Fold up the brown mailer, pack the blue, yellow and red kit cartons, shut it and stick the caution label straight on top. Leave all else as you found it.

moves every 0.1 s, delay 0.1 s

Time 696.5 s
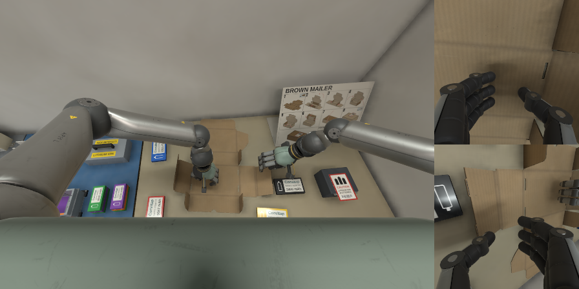C561 R563682323452588501412452503035t500473645i523526647m500526646r477526647e636578272 L490698313499600499400499504035t500527645i523474647m500475647r477475647e427587311 E500560

R518528498 L499510500
R508534498
R491527500 L499504500r500499500
R477515502
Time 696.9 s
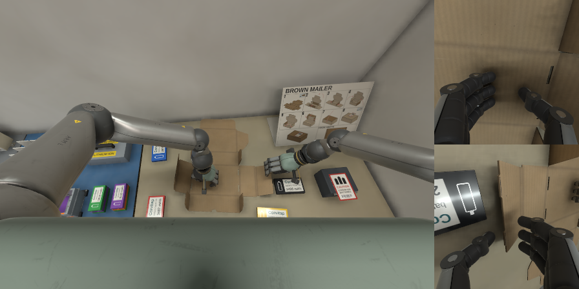C560 R568694323452588501412452503035t500473645i523526647m500526646r477526647e634582273 L490699314500600500400500504035t500527645i523475646m500475646r477475646e427588311 E500560

R468500501
R468485501
R471473500500500497500
R474467500500500494500e496490514 Lr500498501
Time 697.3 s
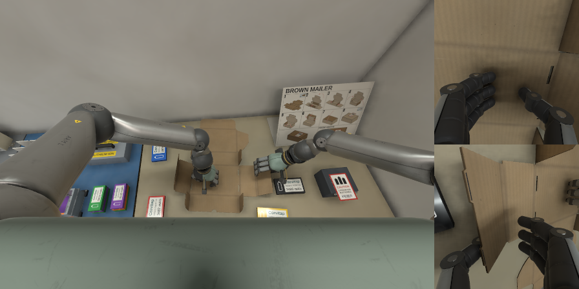C560 R555692323453588501412453503036t500472645i523526647m500526646r477526647e630586276 L490699313500600500400500504035t500527645i523475646m500475646r477475646e428588310 E500560

R472468500500500492500e491491520
R467471500500500490500 Lt500499501i500499501m500498501
R465477501500500490500t500502500
R462482501500500491500
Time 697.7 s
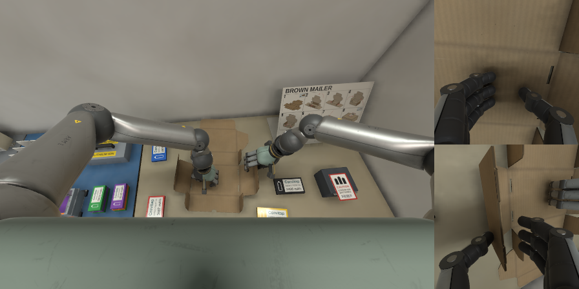C560 R543679324464593502407464503037t500471645i523526647m500526646r477526647e626583284 L490699314500600500400500504035t500527645i523475646m500475646r477475646e427588311 E500560

R457489501499500493500t500503499 Lr500498501
R456495501499500494500
R467498500 Lr500497500
R486497500t500502500
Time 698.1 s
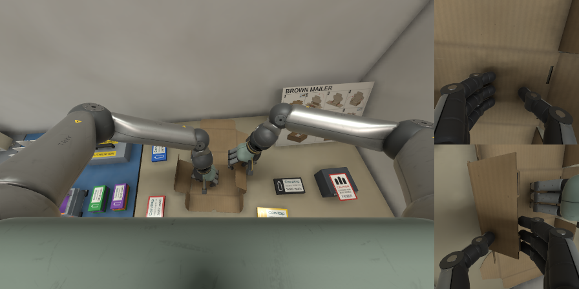C560 R525675324474596501404474503035t500473645i523526647m500526646r477526647e612586297 L490699313500600500400500504035t500527645i523475647m500475647r477475647e428588310 E500560

R511484499 Lm500498500
R528469498500500501500 Lr500499500
R534462498e532473488 Lr500501500
R531466497 Lr500502500
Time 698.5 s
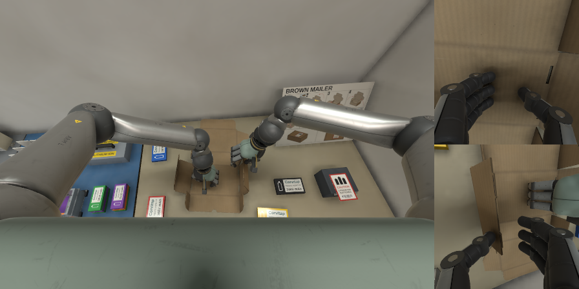C561 R532666324473596501404473503034t500474645i523526647m500526646r477526647e614582297 L490699313500600500400500504035t500527645i523474647m500474647r477473647e428588310 E500560

R517482491500500498500t500499500
R503499482500500495500
R494512468500500491500e486502512
R492517457501500488500e475495523 Lr500501500
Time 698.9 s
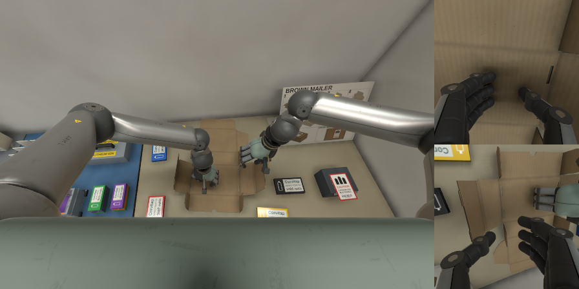C560 R537660318478598501403478504035t500473645i523526647m500526646r477526647e621576294 L490699314499600500400499504036t500527645i523475647m500474647r477474647e428588311 E500560

R491518452501500487500e467493530 Lm500500501
R492519449499500488500e457493533 Lr500501500
R493519450498500490500e452494531
R494519450497500491500e447494529
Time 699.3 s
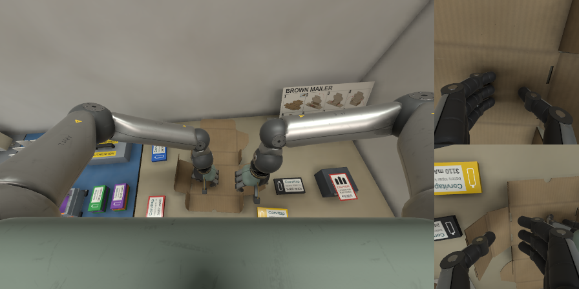C560 R535669297496600501400496503035t500473645i523526647m500526646r477526647e607574305 L490699314500600500400500504036t500527645i523475647m500474647r477475647e428588311 E500560

R494519452496500494500e455503519
R495518454495500497500e471516506 Li500498500
R496517453493500500500e488525496 Lm500501500r500499500
R496516457492500502500e496524492 Lt500500499
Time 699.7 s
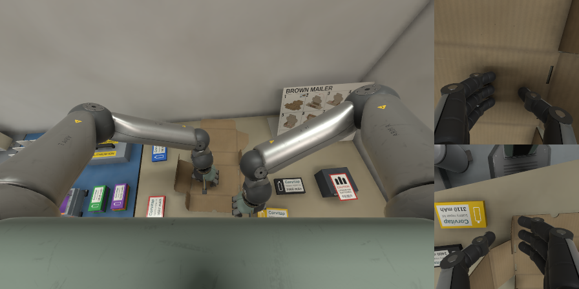C560 R533679273503600494400504503035t500473645i523526647m500526646r477526647e588579313 L491699313500600500400500504036t500527645i523474647m500474647r477475647e428588311 E500560

R498510473 Li500499500
Li500501500
Lt500499500m500501500
hold
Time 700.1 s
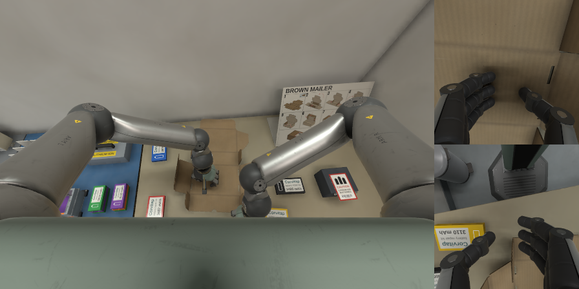C560 R532681266502599490400502503035t500473645i523526647m500526646r477526647e587583311 L490699314500600500400500504036t500528644i523474646m500474646r477475646e428588311 E500560

hold
hold
Rt500510501i500505500r500494501
R499500499r500488496 Lt500499501
Rt500510501r500488496
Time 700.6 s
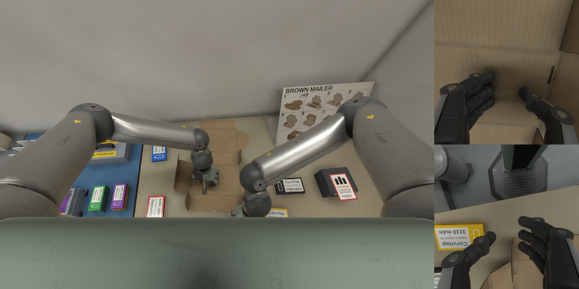C560 R532681267502599490400502503032t500476645i523528647m500526646r477523647e587583311 L490699313500600500400500504036t500528644i523474646m500474646r477475646e428588310 E500560

Rt500512499r500488496 Lt500498501
Rr500488495
Rt500507499r500488495
Rr500489494
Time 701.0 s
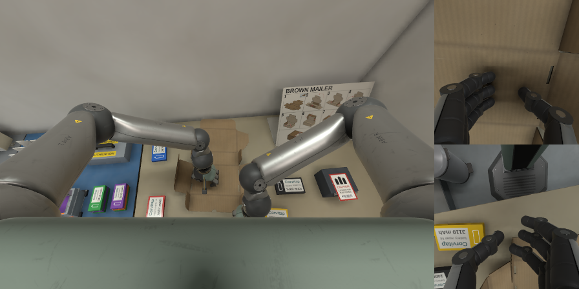C560 R532681266502599490400502503020t500488645i523531647m500526646r477508641e587583311 L490699314500600500400500504035t500527645i523474647m500474646r477474646e428588311 E500560

Rr500489494
Rr500490495
Rr500492496
hold
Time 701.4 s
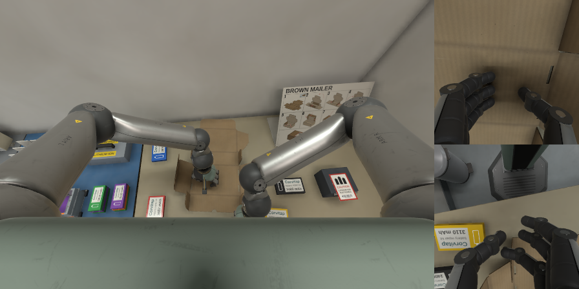C560 R532681266502599490400502503018t500490645i523531647m500526646r477495635e587583311 L490699314500600500400500504035t500527645i523474647m500475646r477474646e428588311 E500560

hold
R502507502497500500500
R503514504493500500500
R503518505492501499500
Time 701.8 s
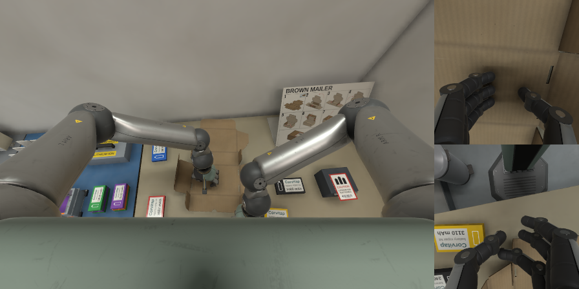C560 R533683267502599486400503503018t500490645i523531647m500526646r477492633e589583311 L490699314500600500400500504034t500527645i523474647m500475646r477474646e428588311 E500560

R502520506492501499500 Li500502500
R499522507491500500500
R498523508490500501500
R498515509493500501500 Lt500500501
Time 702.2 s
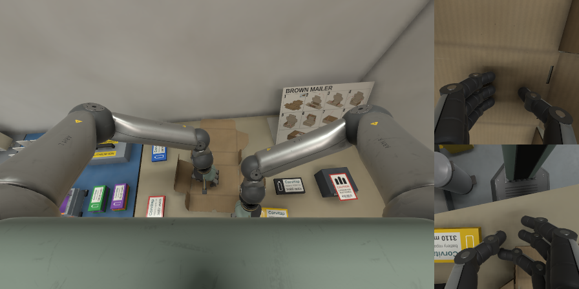C560 R533694270502596471400503503018t500490645i523531647m500526646r477492633e591587308 L490699314500600500400500504034t500527645i523474647m500475646r477474646e428588311 E500560

R499504510497500500500
R500494511
R501488514r500499499
R501483520e502483507
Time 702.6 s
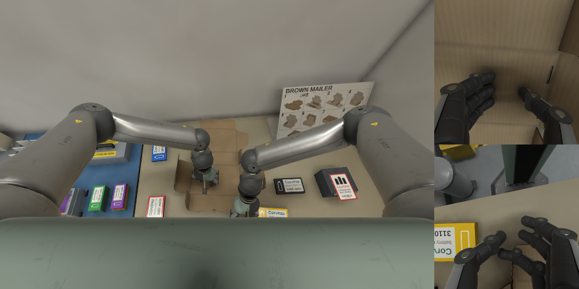C560 R533693275502595468400503503018t500490645i523531647m500526646r477492633e592585309 L490699314499600500400499504034t500527645i523475647m500475646r477474646e428588311 E500560

R501480525e502480508 Lt500501500m500499500
R501482529r500498498e502481507 Lt500501500
R500487530e500484506 Li500501501
R500493532
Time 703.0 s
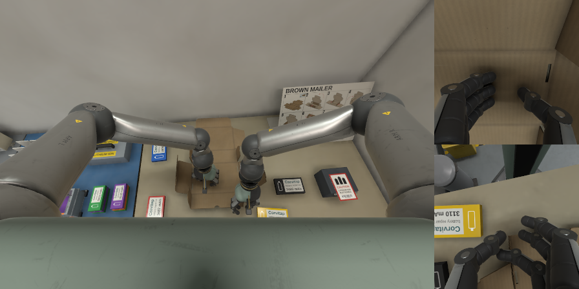C561 R533686284502595468400503503018t500490645i523531647m500526646r477489631e592579311 L490699314500600500400500504034t500526645i523475646m500475646r477474646e428588311 E500560

R500500534r500504504 Li500500501
R500507534r500509507 Lt500502501
R500513530r500510508 Li500498501
R500513517r500509508
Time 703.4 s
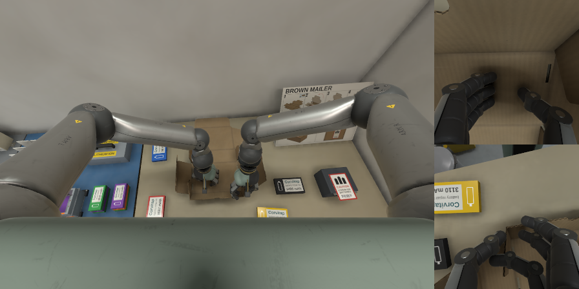C560 R533685298502595470400503503018t500490645i523531647m500526646r477481622e591575313 L490699315500600500400500504034t500526645i523476647m500474646r477474646e428588311 E500560

Rr500509508
Rt500503500i500502501 Lt500503501i500497501
Rt500504499i500503501r500509508
Rt500506499i500504502 L498502497500501500500t500504501i500495501m500499500r500499500
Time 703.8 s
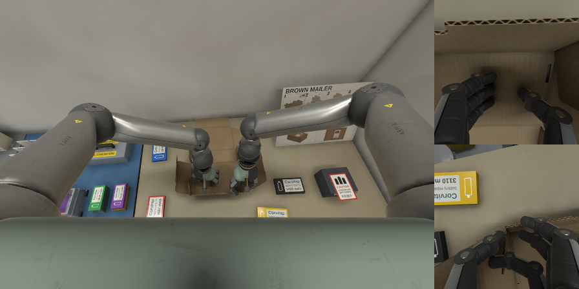C560 R533686301502595469400502502019t500489646i523530646m500526646r477481619e590575314 L490699314500600500400500504034t500526645i523476647m500474646r477474646e428588311 E500560

R501509499t500507498 L496490497499508500500t500509500i500491500m500495500r500495500
Rt500508497r500509508 L494476496498517500500t500514500i500486500m500492500r500492500e493479508
L496469497497525499500t500512500i500488500m500489500r500489500e495473511
L498471497496531499500t500510500i500490500m500489500r500489500e499474510
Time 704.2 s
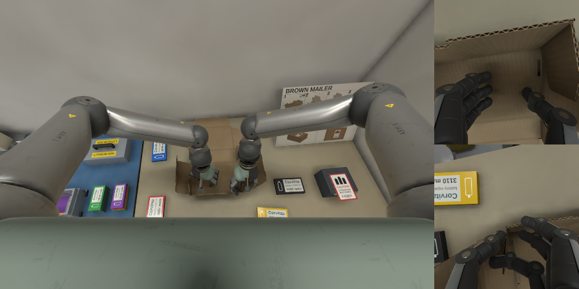C560 R533686301501595469400502502018t500490646i523530646m500526646r477482619e590575313 L489693313500600498402500522048t500535645i523467647m500469646r477469647e427584312 E500560

L500475496495536499500t500508500i500492500m500489500r500489500e503476509
L501479495494540498500m500493500r500493500
L502486493493542498500
L502492492493542497500
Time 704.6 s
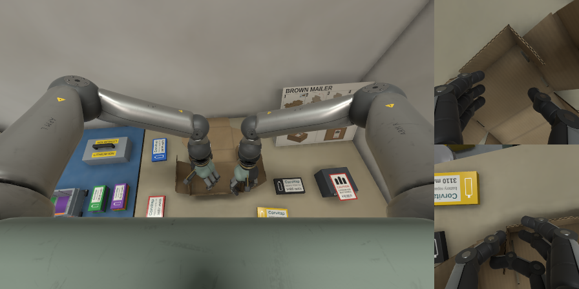C560 R533686301501595469400502502018t500490645i523531646m500526646r477483619e591575313 L489683311499599490429507571068t500543645i523458647m500458647r477458647e427573316 E500560

L501497489494541495500
L500500486494540494500e509490504
L500501486495536494500e508493503
L500505488496527495500e507500501
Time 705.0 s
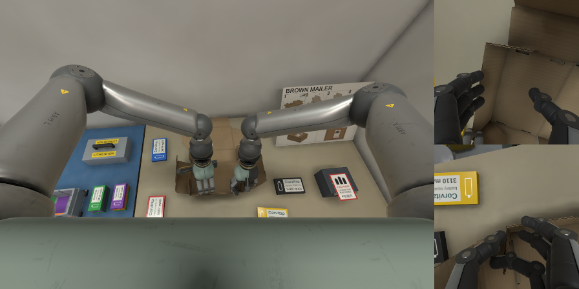C560 R533685301501595469400502502018t500490645i523531646m500526646r477483619e591575313 L490681305498598481484518597069t500544645i523457647m500458646r477457647e431568318 E500560

L500519495498515497500e509510499
L500532502
L499533506
L499530511i500507500
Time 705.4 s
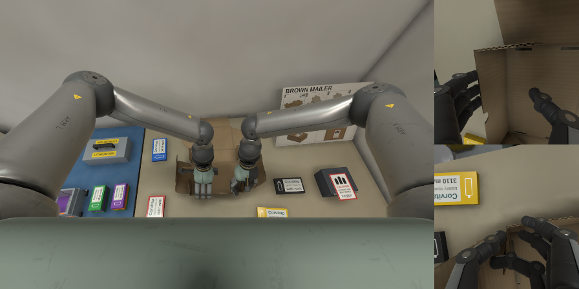C560 R533686301501595469400502502018t500491645i523531646m500526646r477483618e590575314 L490690304497598478504522597073t500544645i523451646m500454646r477456646e435572319 E500560

L500520509i500507500m500503500
L499516508i500510501m500505501
Rt500497500i500498499r500507507 L499509504501500500500i500510501m500505501
Rt500496500i500496498m500501501r500509508 Li500511501
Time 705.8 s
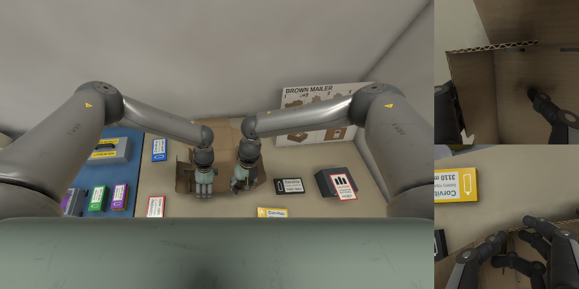C560 R533686302501595470400503503016t500492645i523533648m500526646r477484620e590575313 L490697306498598479504521598068t500541644i523452646m500455646r477457647e437577317 E500560

Rt500495501i500495498m500502502 Lt500505501i500511501m500505500
Ri500498499m500502502 Li500511501
Rt500499500i500501500r500509508 Lt500506501i500511501
Rt500502500i500502501m500504502 Li500511501
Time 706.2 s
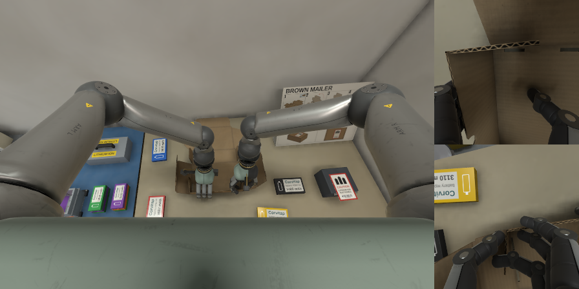C560 R533686303501595470400503504019t500488645i523529646m500524646r477486620e590575314 L490697306497598480504520598066t500541644i523455646m500457646r477457647e437577317 E500560

Lt500507501i500511501
Lt500508501i500511501
hold
Lt500508501
Lt500509501
Li500510500m500500501
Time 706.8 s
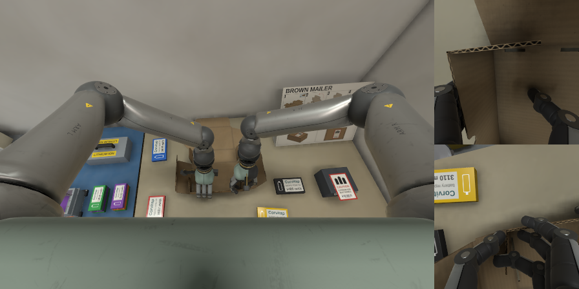C560 R533686303501595470400503504017t500490645i523531646m500524646r477487621e590575314 L490697306497598481504519598066t500542644i523457646m500459647r477457647e437577317 E500560

Lt500510501
hold
Lt500510501i500509501
R501502496499497499500 Lt500511501m500500499
R502492503503493498500
R501484513508491497500 Li500508501
R500484527511493497500m500500499r500497501 Lt500512501m500499500
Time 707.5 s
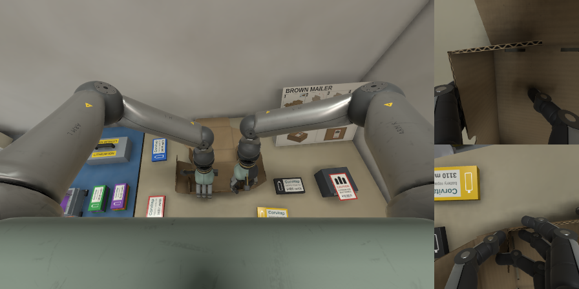C560 R533685303504596473400504500019t500490645i523531647m500527648r477492626e589574314 L490697306497598481504519598066t500542645i523459647m500458647r477457647e437577317 E500560

R498489537512497499500m500499499r500496501e494483506 Lt500513501i500505500
R498494539511499500500 Lt500514501
R499497524r500499503 Li500504500
Rr500501503 Lt500515500i500503500
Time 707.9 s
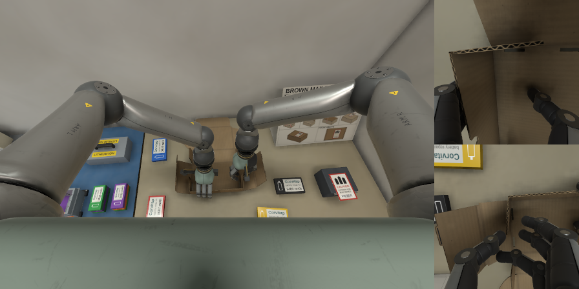C560 R533680318507599490400507494019t500490645i523531647m500526647r477490628e587567317 L490697306498598481504519598067t500542645i523460647m500457647r477457647e437577317 E500560

Rr500502504
Lt500516500i500502500
R500500506501500501500
R500500516504500503500 Lt500517500i500502500
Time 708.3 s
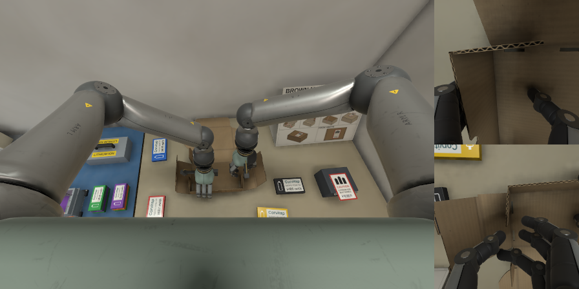C560 R533679320507599491400507494019t500490645i523531647m500526647r477491632e587567317 L490697306498598481504519598067t500542645i523460647m500457647r477457647e437577317 E500560

R501501529506500503500 Li500501500
R502502541505500502500
R502504548504500501500
R502506548503500500500e484498505 Li500501499
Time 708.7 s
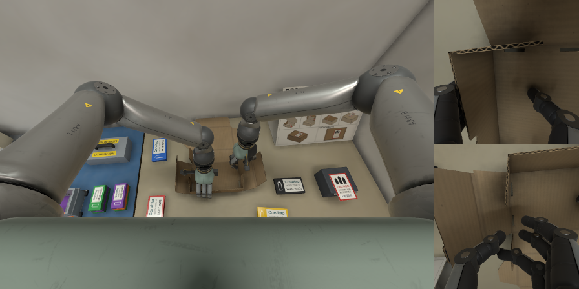C560 R533680332504600497400504494019t500490645i523531647m500526647r477491633e588566317 L490697306498598481504519598067t500542645i523459647m500457647r477457647e437577317 E500560

R501512545 Li500501499
R497520543 Lt500516500i500502500m500501500r500501500
R496529530 Lt500503501i500504500m500504500r500504500
R496536514 Lt500496500i500507500m500506500r500506500
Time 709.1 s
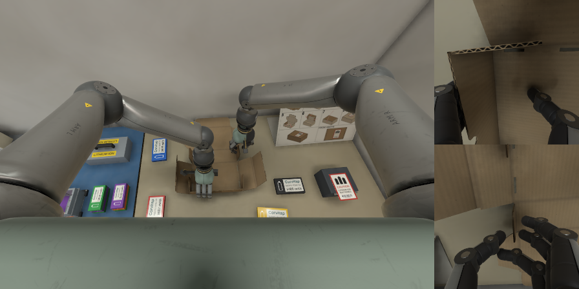C560 R534685352504600500400504494019t500490645i523531647m500526647r477491633e579569318 L490697306498598481504519598067t500542645i523458646m500457647r477457647e437577317 E500560

R498533501 Lt500496500m500506500r500506500
R498522495 Lt500501500i500505500m500502500r500502500
R499509493 Lt500499501i500510500m500507500r500505500
R501501491 L499507498t500501501i500509500m500506500r500504500
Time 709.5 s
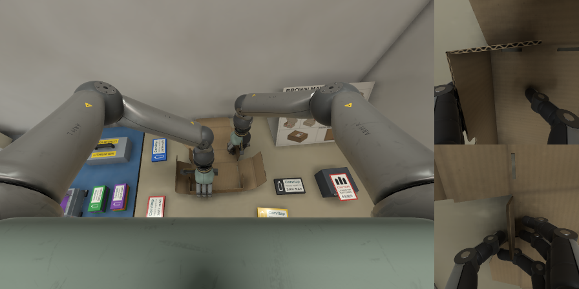C561 R533698355504600500400504494019t500490645i523531647m500526647r477491633e571578316 L490697306498598481504519598060t500538644i523458646m500460647r477462647e437577316 E500560

R501494490 Lt500502501i500508500m500505500r500503500
R501488489 Lt500503501r500501500
R501485485 Lm500503500
R502482480 Lt500504501i500506500
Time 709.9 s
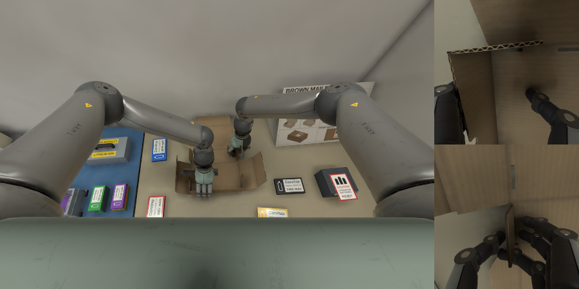C561 R533695351504600501400504495019t500490645i523531647m500526647r477492633e577575316 L490697306498598481504519598060t500539644i523459646m500461647r477463647e437577316 E500560

R502482475498499500500e515486501
R502484470495499500500
R501489468492500499500
R500494466490500499500r500501501 Lr500501500
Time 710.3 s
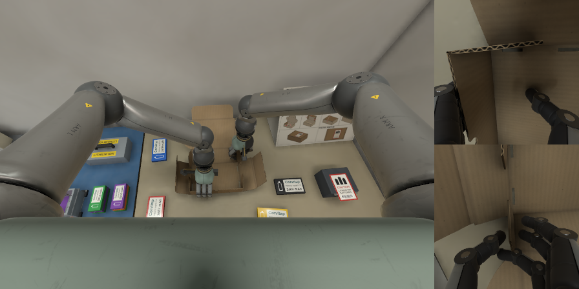C561 R533688343503600498400503494019t500490645i523531647m500526647r477491632e582571317 L490697306498598481504519598060t500539644i523459647m500461647r477463647e437577316 E500560

R499501466490500499500r500503503 Lt500504501
R499507467490500499500r500505505 L499508500
R500509473492500499500r500507506
R500508486r500510507
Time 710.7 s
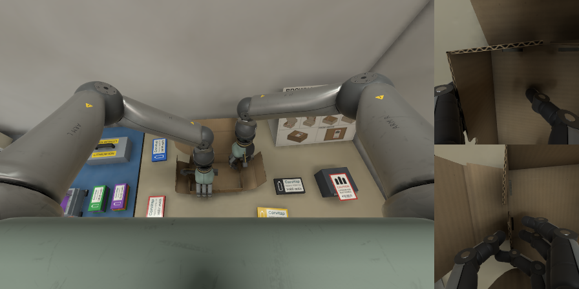C560 R533687330504599485400503494019t500490645i523531647m500526647r477488630e583572317 L490698307498598481504519598060t500539644i523459647m500461647r477463647e437577317 E500560

R501506494497499500500r500510507 Lr500500499
hold
Rr500511507
Rt500496500i500495500m500495500r500510507 Lm500503500r500500501
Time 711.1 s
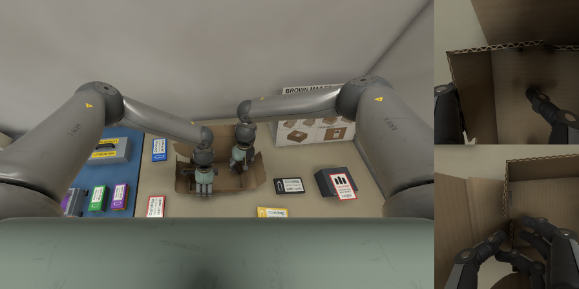C560 R533687327504598483400503493019t500490645i523531647m500526647r477488630e583572317 L490698307498598481504519598060t500539643i523459647m500461647r477462646e437577317 E500560

Ri500495502m500492500
Ri500487497r500510507
Ri500487497 Lr500501500
Ri500487497
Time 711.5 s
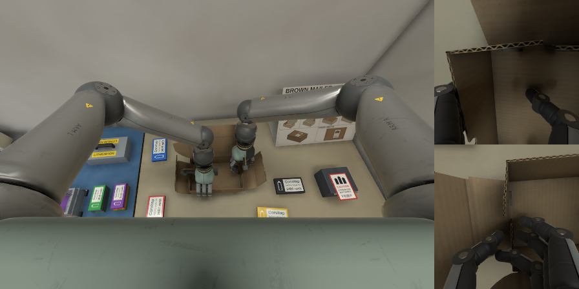C560 R533687327504598483400503494016t500487645i523526647m500520647r477489630e583572317 L490698307498598481504519598060t500539643i523459647m500461647r477462647e437577317 E500560

Ri500488496m500499500
Ri500488495
Ri500488495
Ri500489494
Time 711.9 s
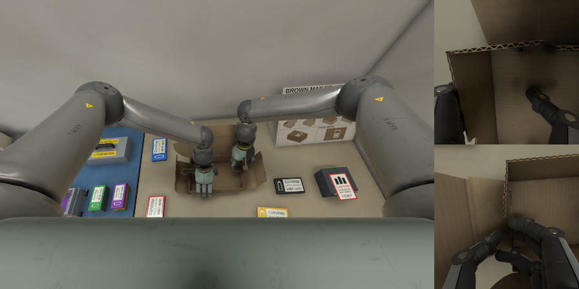C560 R533687327504598483400503494015t500486645i523508641m500518647r477489630e583572317 L490698307498598481504519598060t500539643i523459647m500461647r477462647e437577317 E500560

Ri500489495
Ri500490495
Ri500492496
hold
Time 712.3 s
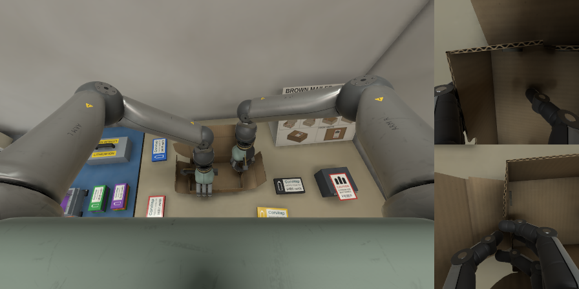C560 R533687327504598483400503494015t500486645i523497636m500518647r477489630e583572317 L490698307498598481504519598060t500539643i523459647m500461647r477462647e437577317 E500560

hold
hold
R501506497497499499500
R501505497496498499500
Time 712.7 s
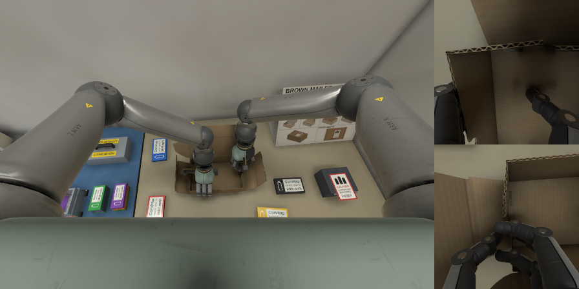C560 R533687327504598483400503493015t500486645i523492633m500518647r477489630e583572317 L490698307498598481504519598060t500539643i523459647m500461647r477462647e437577317 E500560

R501505497495498499500
R501505497496498499500
R502505497496498498500m500498499r500508506
Rr500507506
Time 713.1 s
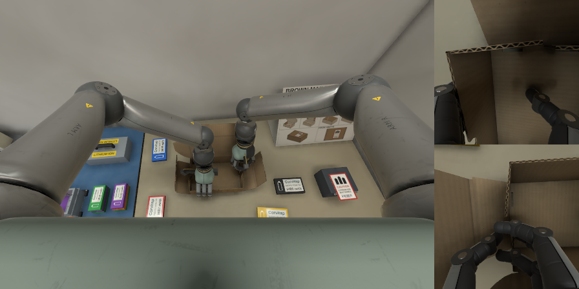C560 R533687327505598479400503491015t500486645i523492633m500519647r477490631e582572317 L490698307498598481504519598060t500539643i523459647m500461647r477462647e437577317 E500560

Rm500497499r500506505
R500506496m500496499r500505505
Rr500504505
Rr500504504
R501506494497499499500m500498500
R502506492m500499500r500505505
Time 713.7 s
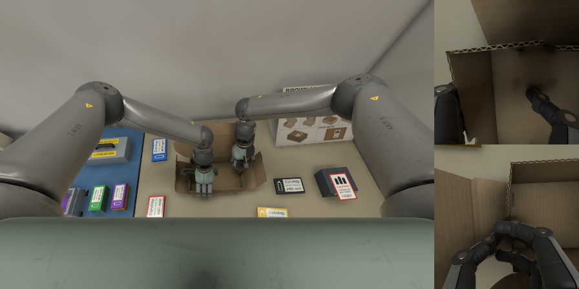C560 R533687327506597478401504490013t500486645i523492633m500517646r477489630e581572317 L490698307498598481504519598060t500539643i523459647m500461647r477462647e437577317 E500560

R503506490497498499500m500501500
R503507489
R503508490498499499500
R503508491500500499500r500503503
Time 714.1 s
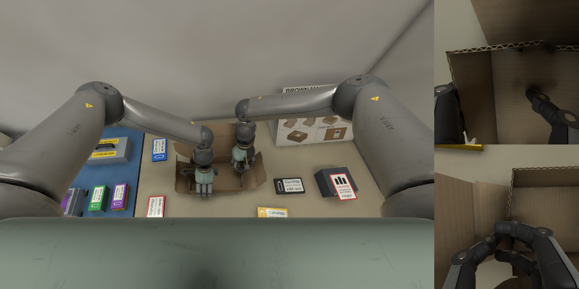C560 R534687325506597477401503488014t500486645i523492633m500517647r477488630e582572317 L490698307498598481504519598060t500539643i523459647m500461647r477462647e437577317 E500560

R504509490504500499500r500506504e503501499
Rr500508506e503503498
R504508494500500499500r500510507
Rr500511507
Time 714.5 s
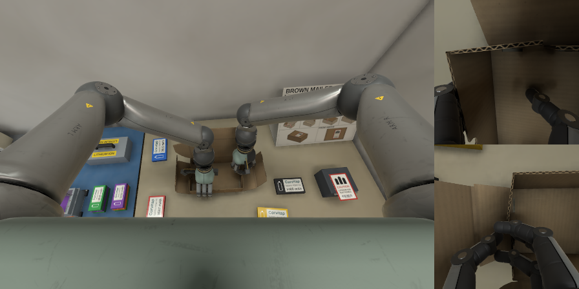C560 R534688323506598483401504488014t500486645i523492633m500518646r477488630e584572317 L490698307498598481504519598060t500539643i523459647m500461647r477462647e438577317 E500560

hold
R500500500500500500500
hold
hold
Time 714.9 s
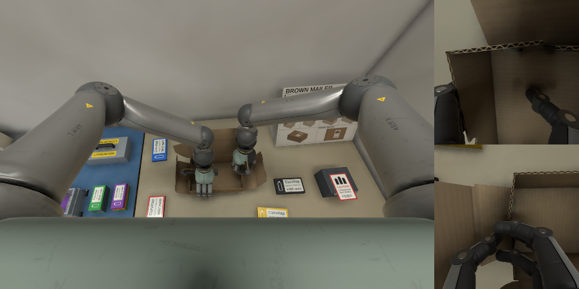C560 R534687323506599484401504489015t500486645i523492633m500518647r477491632e585572316 L490698307498598481504519598060t500539643i523459647m500461647r477462647e438577317 E500560

Rm500498500r500504504
Rm500496500r500501503
R500503499m500495499r500499502
R501507496m500494499r500498501
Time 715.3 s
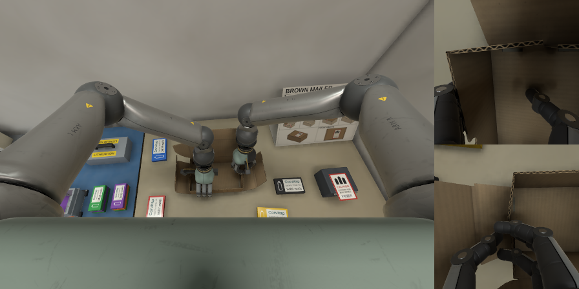C560 R534687324505599484401504489015t500486645i523492633m500518647r477491633e585572316 L490698307498598481504519598060t500539643i523459647m500461647r477462647e437577317 E500560

R503511493500500500500r500499501
R503511493503501500500m500500499r500502502
R503511493506502500500m500504500r500506504
R502512493508503500500m500508501r500509506
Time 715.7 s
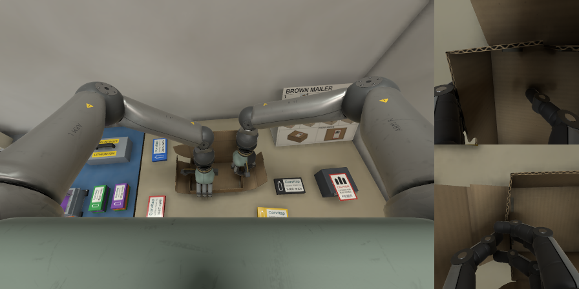C560 R533688323504600491401503490012t500486645i523492633m500515646r477485629e588573315 L490698307498598481504519598060t500539643i523459647m500461647r477462647e438577317 E500560

R501512493508504500500m500504501r500510507
R500511494504503500500
Ri500506505m500499500r500510507
R501510494i500508507
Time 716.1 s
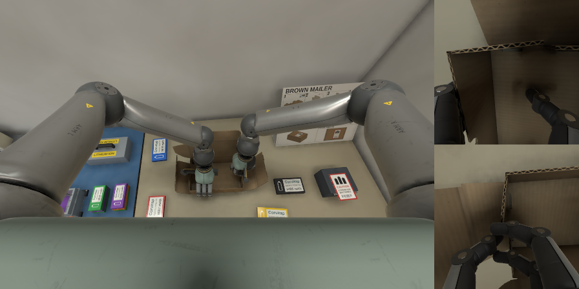C560 R533689323503600501400503494016t500486645i523488629m500519647r477486629e589574315 L490698307498598481504519598060t500539643i523459647m500461647r477462647e437577317 E500560

Ri500510507m500499500
hold
hold
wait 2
L499494493t500500501i500508499m500505499r500503499
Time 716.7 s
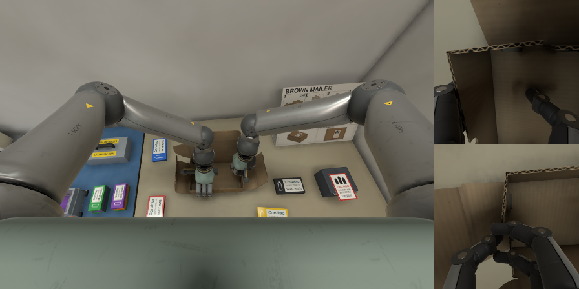C560 R533689323503600500400503494015t500486645i523489629m500518647r477486629e589574315 L490698307498598481504519598060t500539643i523459647m500461647r477462647e437577317 E500560

L499480488t500492500i500512499m500509499r500507499
L500463490t500480497i500515498m500513498r500512498
L499454494499498500500t500478495i500514498m500514498r500513498
R501509494 L497462499500494500500t500481495i500514498m500513498r500513498
